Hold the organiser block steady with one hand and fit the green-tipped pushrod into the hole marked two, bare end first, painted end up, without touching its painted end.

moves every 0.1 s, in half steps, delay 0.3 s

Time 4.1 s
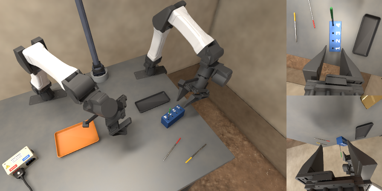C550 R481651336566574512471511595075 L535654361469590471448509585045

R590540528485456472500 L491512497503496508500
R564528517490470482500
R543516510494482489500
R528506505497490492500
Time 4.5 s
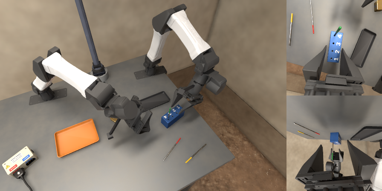C550 R502658341572564527445529578075 L531656356464589472439500579045

hold
hold
R511508508 L491510497502498507494
L487504485496496504500
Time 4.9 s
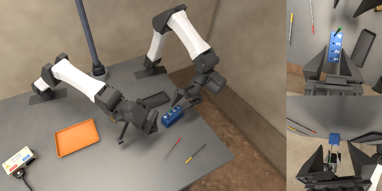C550 R507660342573562530441535573075 L531656356464589472439500579045

L480498472490494502493
L472500462489494500500
L462502458487496502494
L461500457
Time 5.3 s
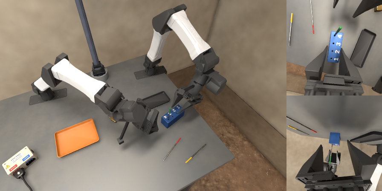C550 R507660342573561530441535573075 L530656356464589472439500579034

L461502460489496503496
L461514468493496504500
L463526478499498507500
L469524486502500507500
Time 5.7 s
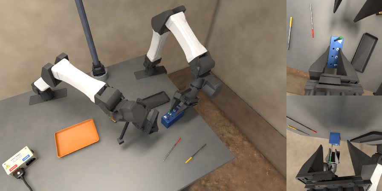C550 R507660342573561530441535573075 L526658352464589470439502579028

L479520493503500508500
hold
hold
L490512499
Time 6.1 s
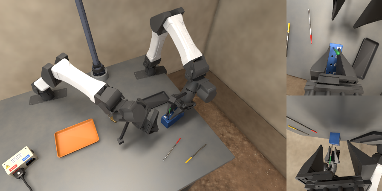C550 R507660342573561530441535573075 L521661349464588469439503579024

hold
L490510499502498507491
L490512496
L490514493500496508485
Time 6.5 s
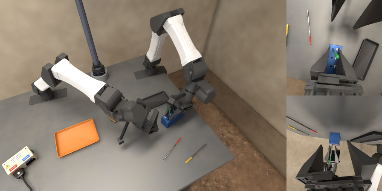C550 R507660342573561530441535573075 L521661349463588470439502579024

L489514495
L489514497503498508500
hold
hold
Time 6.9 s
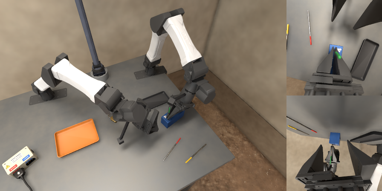C550 R507660342573561530441535573075 L521661348463588469439502579004

L494492500500498503500
L500472500499500499500
L500462500
L499454501
L499448501
L499448501
L497448503
L497448503499500499500
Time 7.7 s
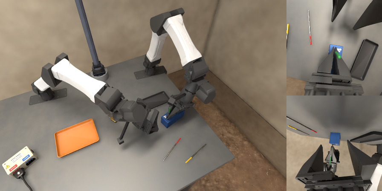C550 R507660342573561530441535573075 L521660349463588470439502579004

L497446506
L497442506
L499436504
L499434501497500497500
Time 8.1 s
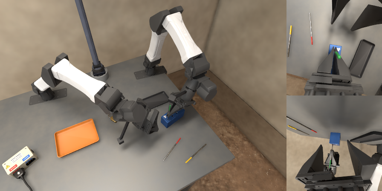C550 R507660342573561530441535573075 L521656349463588470439502579004

L501442499496500496500
L501454496493500496500
hold
hold
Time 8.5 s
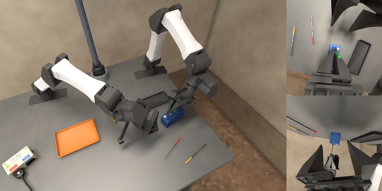C550 R507660342573561530441535573075 L521651349463588470439501579004

hold
R527518507497502497500 L512468517494506497500
R541526506494508497497 L523466533494510500500
R558532517493510496500 L543474547496510502500
R571540527491510497500 L562488551496506504500
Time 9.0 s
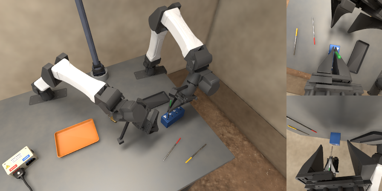C550 R507660342573561530441535573075 L521648349464588469439502579004

R577540535491508497500 L557504544496502504500
R574538538 L540516533497500506500
R562536537494504500500 L519520518
R544538532497504503500
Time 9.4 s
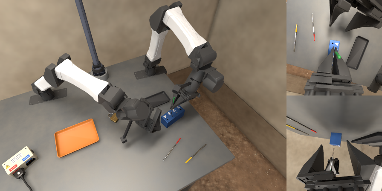C550 R511662344574561528442536573072 L527648353463588470439502579004

R527544521499502504500
R514552511
R504552504
hold
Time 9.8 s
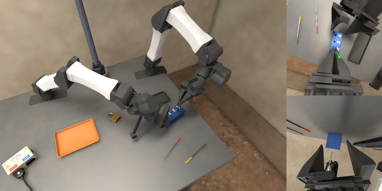C550 R521665351575561526442540572072 L533649357464588469438502579004

hold
hold
R510518493503502497497
R514508488504502496496
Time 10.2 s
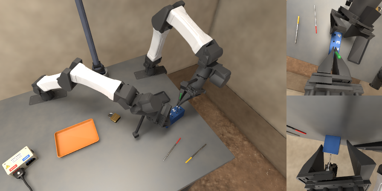C550 R522668353574562527442539571072 L533649358464588469438502579004

R513508490504502496500 L493510499500502506500
R514508494504500496497
hold
R507512498 L494510500
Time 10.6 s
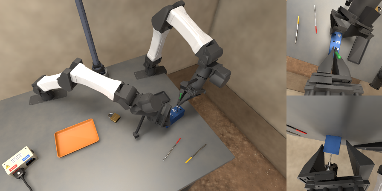C550 R522668352575561526442540572068 L533649358464588469439502579004

R507514498504500498497
hold
R506516497506500500497
hold
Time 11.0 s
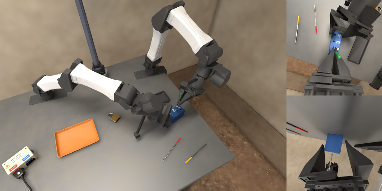C550 R523667351575560526443541572062 L533649357464588469439502579004

R506516497506500500497
hold
R501520499504500501497
R500522500
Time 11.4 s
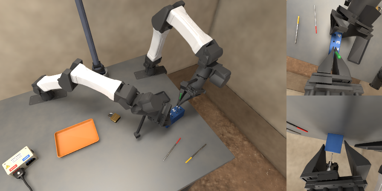C550 R523667351576560526443541572059 L533649358464588469439502579004

R501522499504500501497
hold
hold
R501522499503500503496
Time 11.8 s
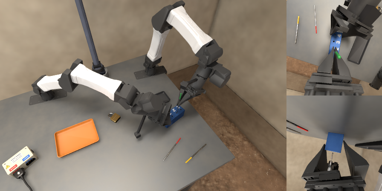C550 R523666351576560526443541572054 L533649358464588469439502579004

R501522499503500503509
R500524497501500501497
hold
R500524497500500503509
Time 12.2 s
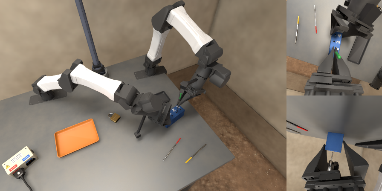C550 R523666351576559527443540572053 L533649358464588469439502579004

hold
hold
hold
L497506500499500499500
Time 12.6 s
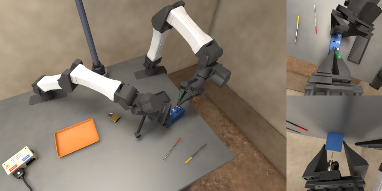C550 R523666351576559527443540572053 L533649358464588469439502579004

L501506501498498493500
L500520503503498494500
L500532503506498497500
L501532501
L503530500
L501532501
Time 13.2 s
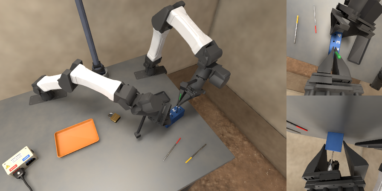C550 R523666351576559528443540572053 L532651358464588470439502579004

L500532503506498500500
L499532504
hold
hold
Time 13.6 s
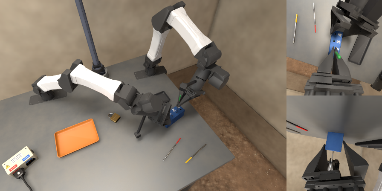C550 R523666351576559528443540572053 L532652358465588470439503579004

hold
L499520504507498501500
hold
hold
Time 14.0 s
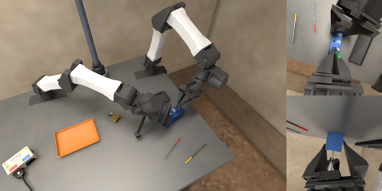C550 R523666351576559528443540572053 L532653358465589470439503579004

L500524500504498501500
L501530496500500500500
L501538496
L503548494
L501552496500500500500
L501554496
L499552499501500501500
L497548500
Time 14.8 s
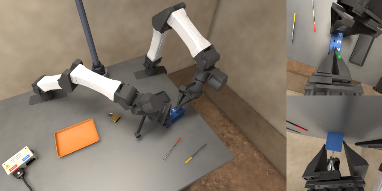C550 R523666351576559528443540572053 L532656358465588469439503579004

L496540502503500503500
L494530503
hold
hold
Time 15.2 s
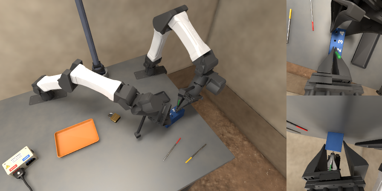C550 R523666351576559528443540572053 L532661358465588469439503579004

hold
R500512497500500500517 L494512503503502503522
R499498499500500500518 L497500506501502501527
R494474497498498496500 L505496515503506503500
R486450495497496492500 L513494529504508504510
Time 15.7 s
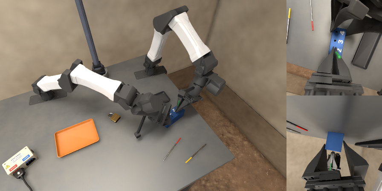C550 R523666351576559528443540572064 L532661358465588469439503579005

R463438495500494494500 L528488546506510506500
R443422493501494499504 L546478556504508504503
R439398486 L559472557
R440390481 L560468553501506501500
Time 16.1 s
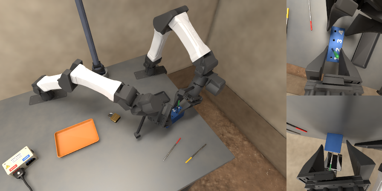C550 R521668352575560528442538572071 L533661360463588471440501580037

R447404486500498494500 L555472538500504500500
R457426492 L546478525500502497500
R469454501 L530488515
R477476506501496501500 L517496508503502500500
